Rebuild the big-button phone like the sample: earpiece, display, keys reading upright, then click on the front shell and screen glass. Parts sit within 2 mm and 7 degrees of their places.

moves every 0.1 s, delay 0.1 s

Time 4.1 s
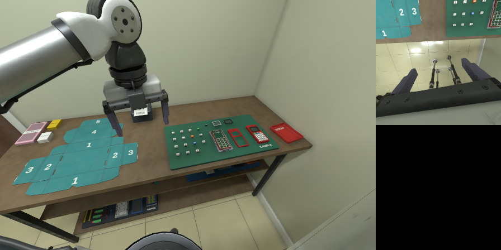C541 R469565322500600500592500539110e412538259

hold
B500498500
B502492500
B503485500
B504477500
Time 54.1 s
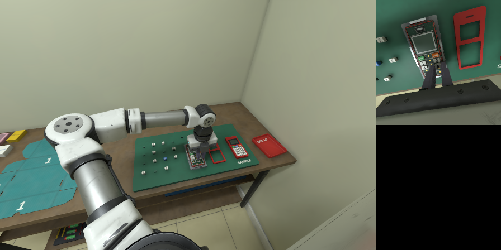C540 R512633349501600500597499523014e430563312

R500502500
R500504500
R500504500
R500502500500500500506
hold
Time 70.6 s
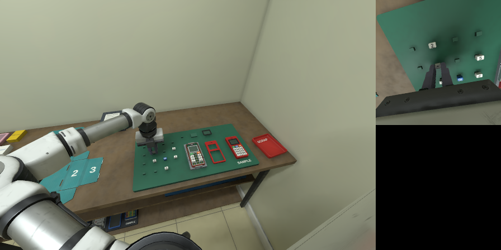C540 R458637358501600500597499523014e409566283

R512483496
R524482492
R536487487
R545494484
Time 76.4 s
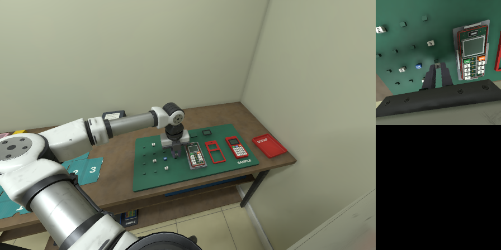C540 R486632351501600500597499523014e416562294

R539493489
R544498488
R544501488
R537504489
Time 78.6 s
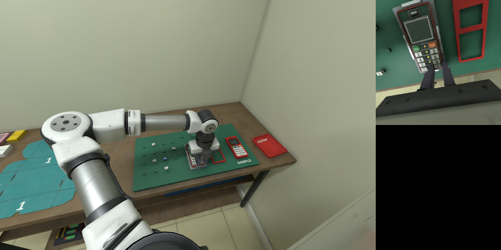C540 R514635343501600500597499523020e430560311

R482491502
R468494504
R457497506
R450499507
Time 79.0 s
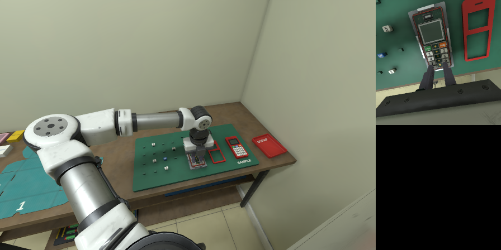C540 R504631344501600500597499523023e422559301

R448500507
R449500507
R454502506
R462505505
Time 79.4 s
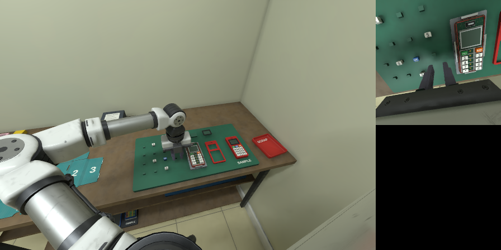C540 R484631347502600500597499523023e414561290

R476508503
R489509502
R496506501
R499502500
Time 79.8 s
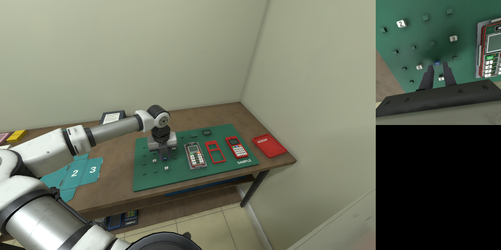C540 R473634349501600500597499523023e410563284

hold
hold
R500503500
R500505500
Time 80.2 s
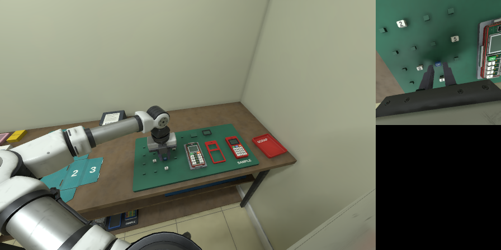C540 R472635349501600500597499523023e410563284

R500504500
R501502500
hold
hold
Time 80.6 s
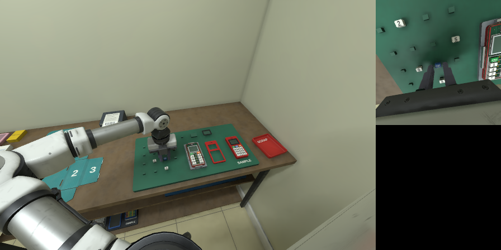C540 R472636349501600500597499523023e410564284

R500500500500500500489
hold
hold
hold
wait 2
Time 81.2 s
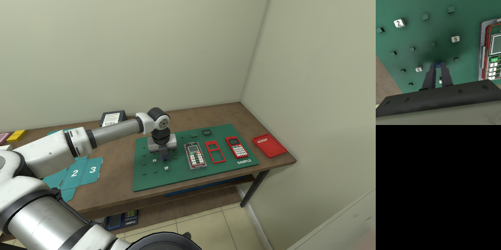C540 R472636349501600500597499523014e410564284

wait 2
R500495500
R501488500
R508482502
R518479503
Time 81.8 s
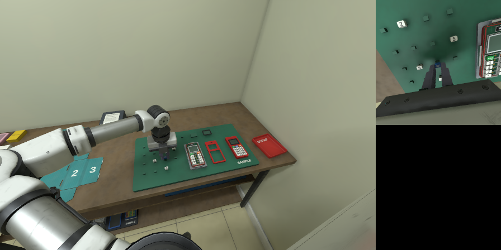C540 R473633349501600500597499523014e410562284

R533485505
R544492508
R550498509e526494538
R549501508e527495536
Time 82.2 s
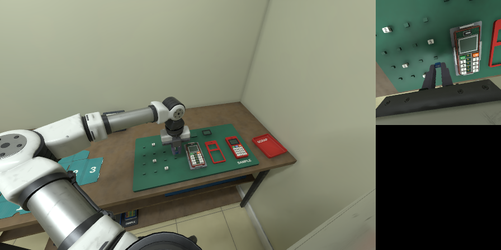C540 R489627351501600500597499523014e416559293

R543504507
R534507506
R520510503
R509510501
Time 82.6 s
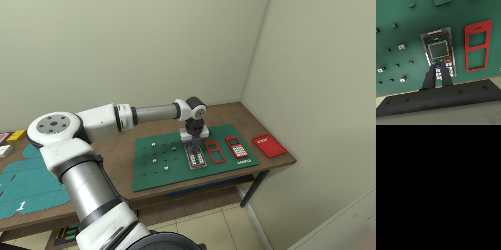C540 R506630354501600500597499523014e427558307

R503506500
hold
hold
hold
hold
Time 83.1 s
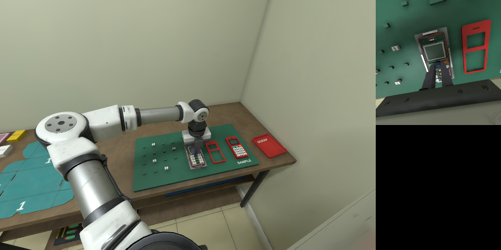C540 R507632354501600500597499523014e429560309

R500503500
R500506500
R500506500
R500503500500500500506
hold
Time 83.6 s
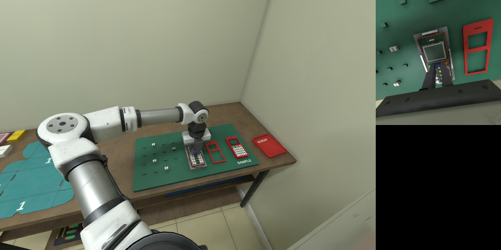C540 R507634354501600500597499523014e429561310

hold
hold
hold
hold
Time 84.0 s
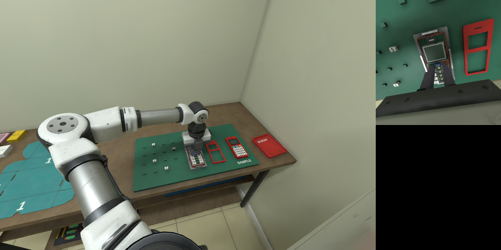C540 R507634354501600500597499523020e429561310

R497496501
R493491502500500500503
R481491506
R469495510
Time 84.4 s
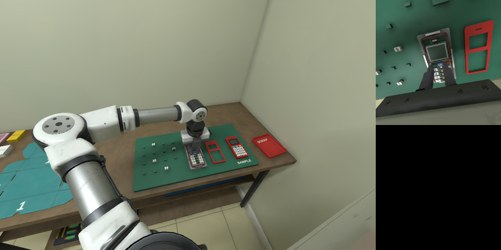C540 R505631355501600500597499523023e428560309

R458498513
R452499515
R449500516
R448500516
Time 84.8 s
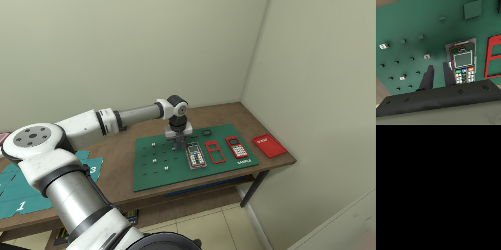C540 R483630362501600500597499523023e419561298

R448500516
R450501515
R456504513
R464507511
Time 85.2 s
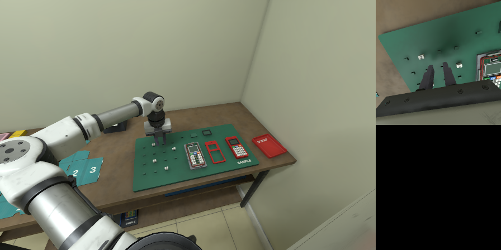C540 R464631368502600500597499523023e415563293

R477509507
R490510504
R497507501
hold
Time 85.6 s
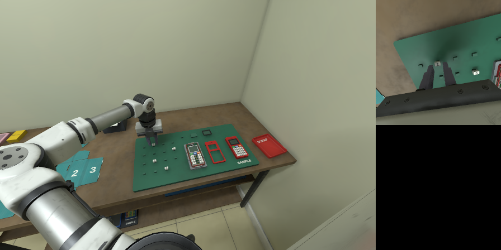C540 R455635371501600500597499523023e413566291

R500500500
hold
hold
R500502500
R500505500
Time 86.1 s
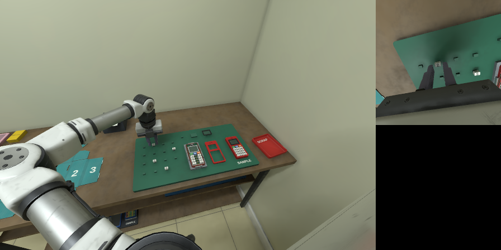C540 R455635371501600500597499523023e413566291

hold
R500502500
R500501500500500500489
hold
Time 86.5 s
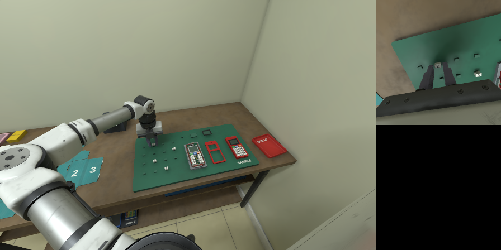C540 R455636371501600500597499523023e413567291

hold
hold
hold
hold
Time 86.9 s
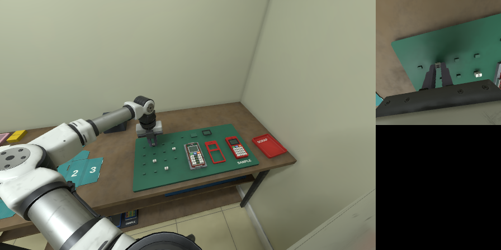C540 R455636371501600500597499523014e413567291

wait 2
R500494500
R501488500
R507483497
R517481494
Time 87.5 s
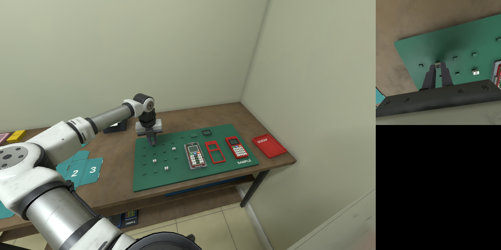C540 R456633371501600500597499523014e413566291

R530485489
R541491485
R547497483
R548499483
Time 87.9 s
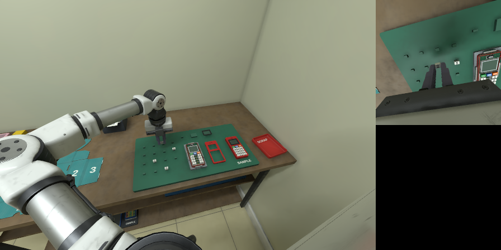C540 R470628365501600500597499523014e415561292

R547500483
R547500483
R547500483
R546501484
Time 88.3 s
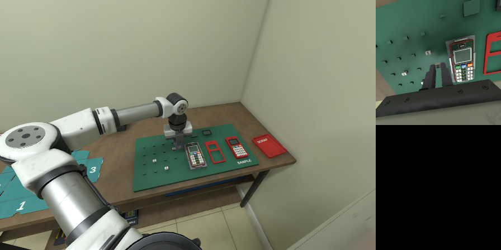C540 R491628357501600500597499523014e420559299

R540504486
R531508488
R518510493
R508510497
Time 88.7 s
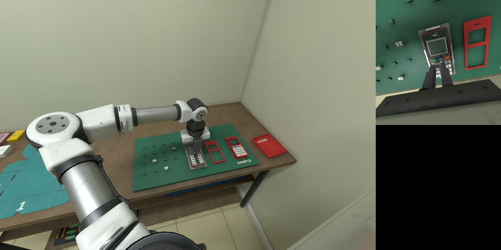C540 R507631351501600500597499523014e428559308

R503506499
hold
hold
hold
R500503500
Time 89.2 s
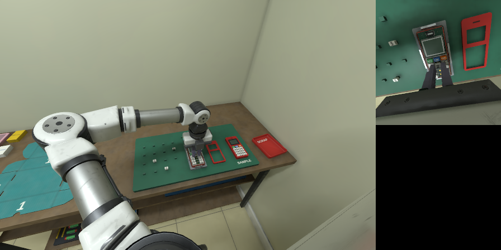C540 R508632351501600500597499523014e428560309

R500506500
R500505500
R500503500500500500506
hold
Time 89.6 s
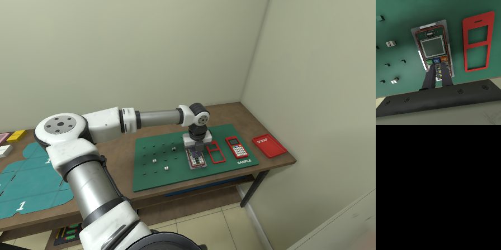C540 R508634351501600499597499523014e428561309

hold
hold
hold
hold
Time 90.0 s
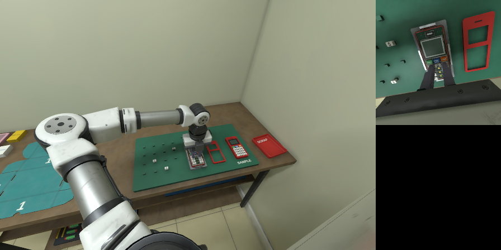C540 R508634351501600500597499523020e428561309

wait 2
R498496501
R494492503500500500503
R483491508
R472494513
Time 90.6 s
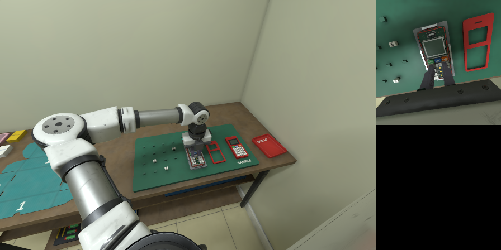C540 R506632352501600500597499523020e428560308

R462497518
R457500520
R459504519
R466507515
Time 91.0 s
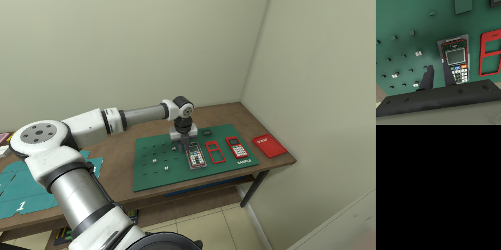C540 R489631360502600500597499523023e420561300

R480509509501500501500
R491510504
R498506502
R499502501
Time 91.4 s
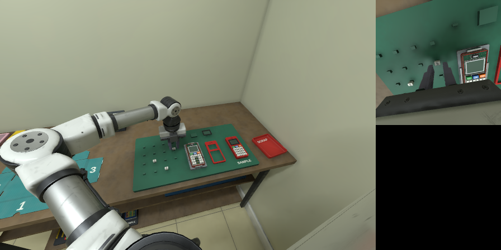C540 R481634364501600500597499523023e419563299

R500500500
hold
hold
R500503500
R500505500
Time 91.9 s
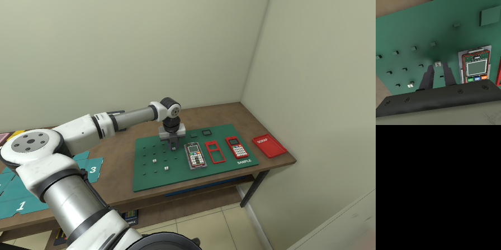C540 R481635364501600501597499523023e419563299

R500505500
hold
hold
R500500500500500500489
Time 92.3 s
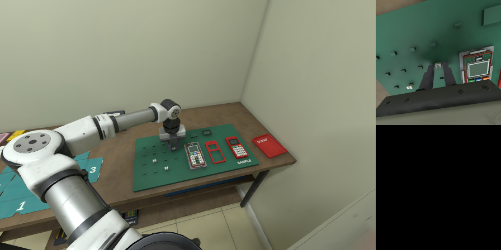C540 R481636364501600500597499523023e419564299

hold
hold
hold
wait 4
R500495500
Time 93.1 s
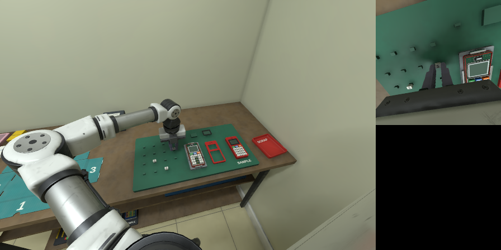C540 R481636364501600500597499523014e419564299

R501490499
R506483497
R513480493
R526484486
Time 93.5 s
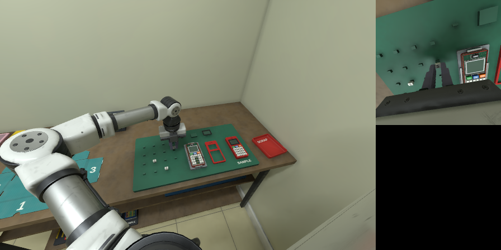C540 R482632363501600501597499523014e419562299

R536491480e510488508
R540497477
R540500477
R534504481
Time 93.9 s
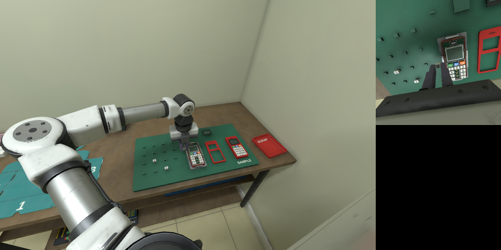C540 R498627354500600501597499523014e425556304

R527508485
R516510491
R507510496
hold
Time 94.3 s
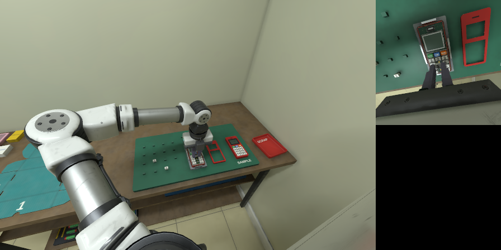C540 R508631348500600500597500523014e428557308

R500502500
hold
hold
R500503500
R500505500
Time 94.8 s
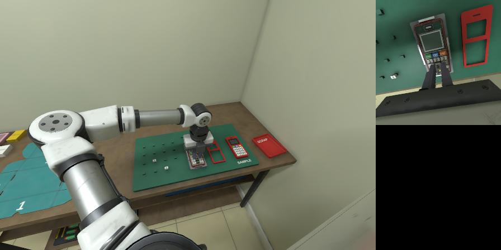C540 R508632348501600500597499523014e428558308

R500505500
R500503500500500500506
hold
hold
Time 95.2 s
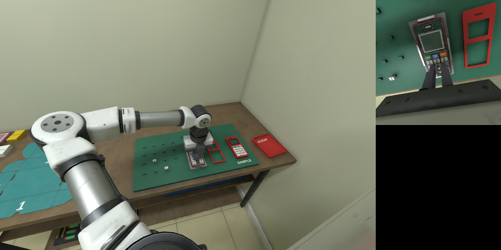C540 R508634348501600500597499523014e428559308

hold
hold
hold
R498496500
R495492499500500500503
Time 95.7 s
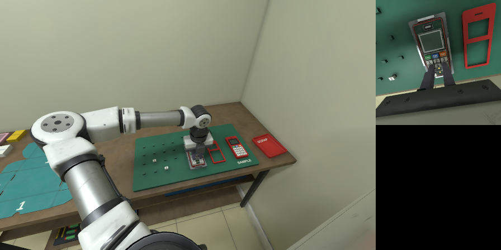C540 R508633348501600500597499523020e428558308

R486492495
R475494491
R465496487
R459498485
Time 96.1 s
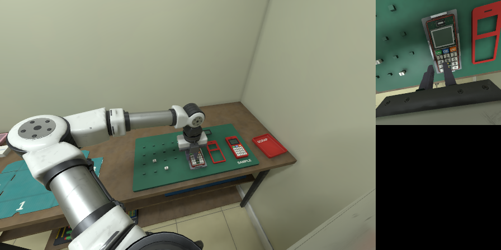C540 R500630345501600500597499523023e424557303

R456500484
R457502485
R463505487
R471507489
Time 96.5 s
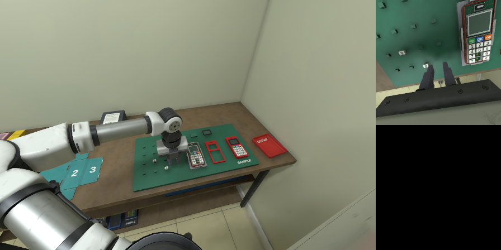C540 R480631338501600500597499523023e410558281

R483509494
R493510498
R498506499
hold
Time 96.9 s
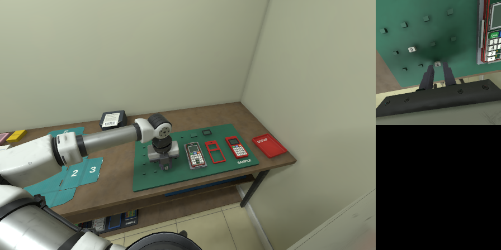C540 R475635337501600500597499523023e408559277

R500500500
hold
hold
R500503501
R500505500
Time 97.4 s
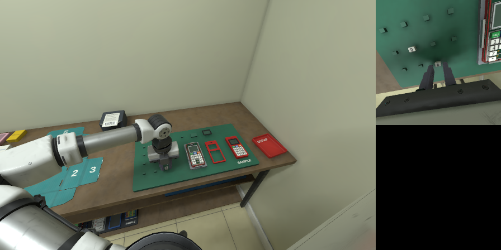C540 R475635337501600500597499523023e408559277

R500504500
R500502500
R500501500
hold
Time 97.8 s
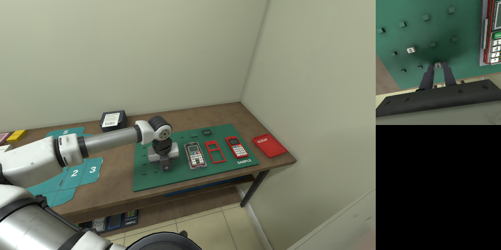C540 R475636337501600500597499523023e408560278

R500500500500500500489
hold
hold
hold
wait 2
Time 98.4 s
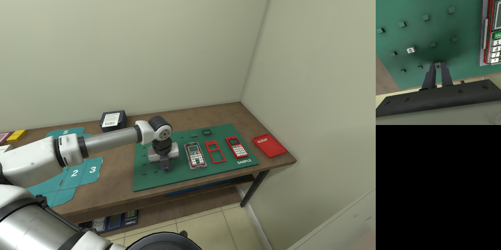C540 R475636337501600500597499523014e408560278

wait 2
R500495500
R502489500
R509482502
R518479505
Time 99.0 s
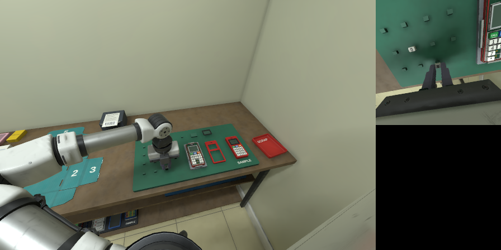C540 R477632337501600500597499523014e409558278

R531485509
R543493511
R549498513
R549500513
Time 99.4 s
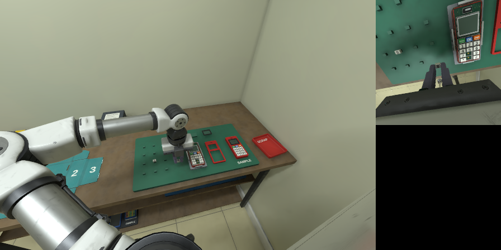C540 R491628341500600500597500523014e415556289

R543504511
R533507508
R520510505
R509510502
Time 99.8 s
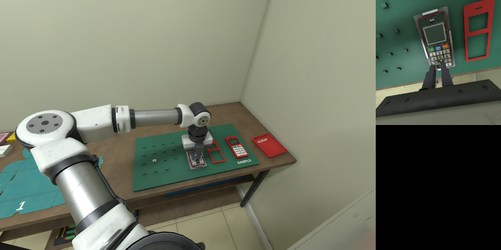C540 R508630345500600500597500523014e427556307

R502506501
R500502500
hold
hold
R500503500
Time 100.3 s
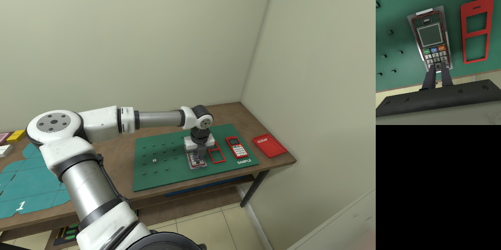C540 R509632345501600500597499523014e428557308

R500505500
R500505500
R500503500500500500506
hold
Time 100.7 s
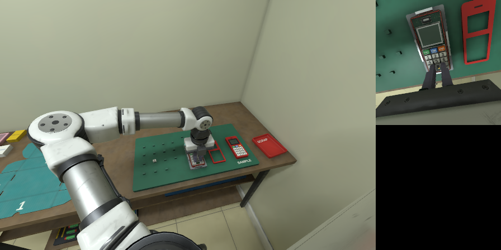C540 R509634345501600500597499523014e428558308

R500501500
hold
hold
hold
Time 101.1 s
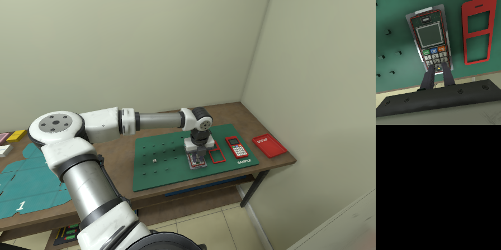C540 R509634345501600500597499523020e428558308

hold
R498496500
R494492500500500500503
R484492500
R472494500
